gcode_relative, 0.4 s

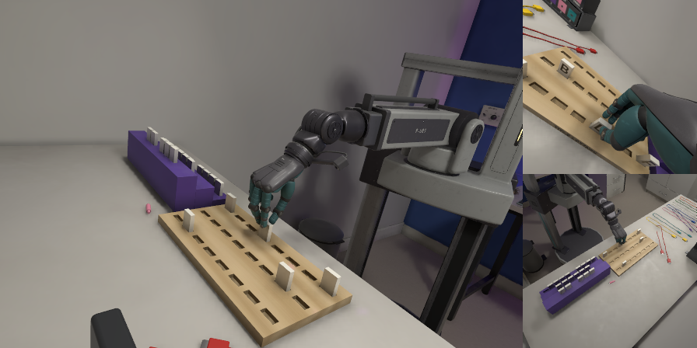R 633 -212 883, 4 -1 -100, 95 -31 4, 13, tips 15 33 122, 23 63 123, 7 61 123, -8 31 78, -18 33 70. Base. Camera 1192 92 1200, -81 -49 -33, -56 81 17

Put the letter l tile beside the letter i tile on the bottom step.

G91 G1 X-0.2 Y0.4 Z-9.6 A0.0 B0.0 C0.0 S5.8
M100 (thumb) 0.1 -1.4 0.1
M100 (index) 0.0 -4.8 -1.1
M100 (middle) -0.9 -1.5 0.1
